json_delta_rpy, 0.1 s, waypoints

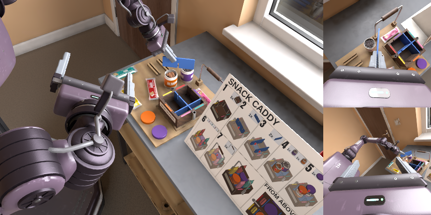R 478 -49 507, -31 94 -17, 88 21 -43, 110. L 532 406 151, 57 5 -82, 9 -100 0, 3. Base. Camera 689 -401 894, -15 60 -79, 97 24 0

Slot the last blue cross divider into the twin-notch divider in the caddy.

{"right": {"position": {"x": -0.1, "y": -0.6, "z": 0.0}, "rotation": {"roll": 0.1, "pitch": -0.1, "yaw": 0.0}}, "left": {"position": {"x": 17.1, "y": -63.9, "z": -4.6}, "rotation": {"roll": 0.4, "pitch": -0.3, "yaw": 21.8}, "grip": 0.00}}
